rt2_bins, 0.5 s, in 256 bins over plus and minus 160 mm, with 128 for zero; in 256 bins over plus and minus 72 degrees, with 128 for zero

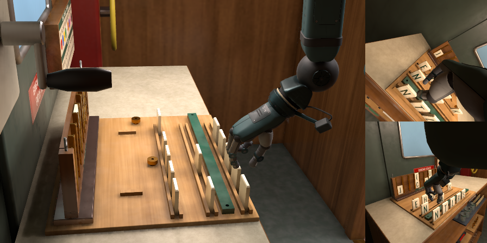R 149 407 121, 21 2 -98, -5 100 1, 10, tips 16 29 124, 15 65 125, 6 44 74. Base. Camera -624 669 597, 89 -15 -43, -15 -99 3

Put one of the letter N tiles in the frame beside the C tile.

0 128 125 113 128 127 130 231 128 130 128 128 127 128 128 128 128 128 128 128
